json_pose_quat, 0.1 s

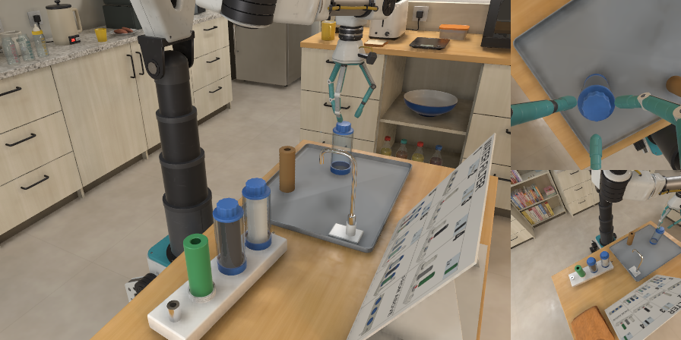R 459 184 180, 0 0 -100, -84 -55 0, 53, tips 0 -33 199, 28 17 199, -29 16 200. Base. Camera 864 -853 609, -50 72 -48, 83 55 -3
{"arm": {"position": [0.459, 0.184, 0.180], "rotation": [0.000, 0.879, -0.476, 0.000], "gripper": 0.053, "thumb": [0.000, -0.033, 0.199], "index": [0.028, 0.017, 0.199], "middle": [-0.029, 0.016, 0.200]}, "base": [0.000, 0.000, 0.000]}

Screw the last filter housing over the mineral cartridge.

{"arm": {"position": [0.458, 0.183, 0.163], "index": [0.028, 0.016, 0.200]}}
